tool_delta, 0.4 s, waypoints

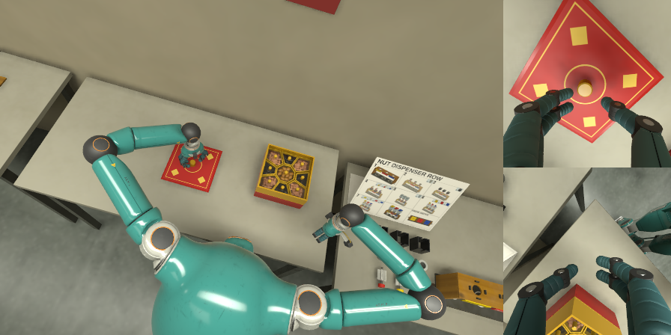R 424 1053 248, -1 100 -1, -84 -1 -54, 26, tips 0 -22 146, 12 21 147, -12 21 147. L -87 1148 562, 1 100 1, 93 -1 37, 40, tips 0 29 146, 12 -28 147, -12 -28 147. Base. Camera 1208, 13 89 43, 99 -14 0

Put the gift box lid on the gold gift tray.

R500500500500500500501t500500500i500500500m500500500 L508498516501500500482t500491500i500510500m500509500 B500500500
